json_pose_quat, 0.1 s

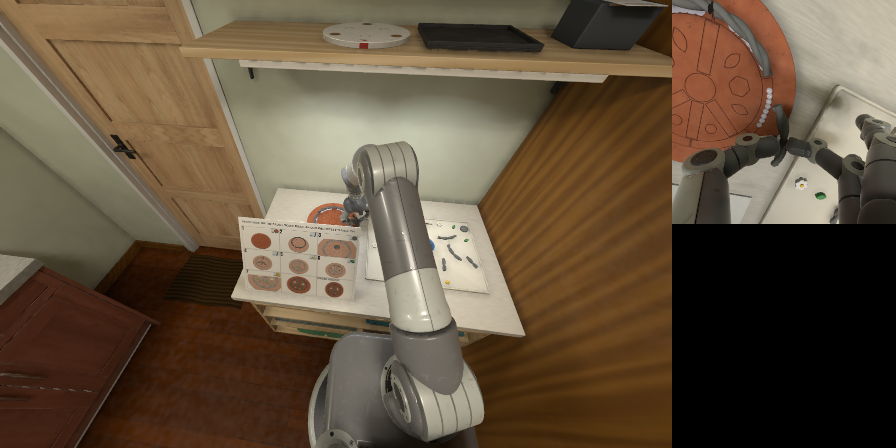R 685 129 908, 4 -12 -99, 33 -94 12, 7, tips 0 -18 158, 30 100 173, 0 13 160, -30 100 173. Base. Camera 16 165 1702, 63 6 -77, 10 -100 0
{"arm": {"position": [0.685, 0.129, 0.908], "rotation": [0.061, 0.984, 0.169, 0.010], "gripper": 0.007, "thumb": [0.000, -0.018, 0.158], "index": [0.030, 0.100, 0.173], "middle": [0.000, 0.013, 0.160], "ring": [-0.030, 0.100, 0.173]}, "base": [0.000, 0.000, 0.000]}

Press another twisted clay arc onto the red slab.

{"arm": {"position": [0.697, 0.149, 0.908], "rotation": [0.062, 0.996, 0.056, 0.007], "gripper": 0.000, "thumb": [0.000, -0.015, 0.156], "middle": [0.000, 0.008, 0.158]}}
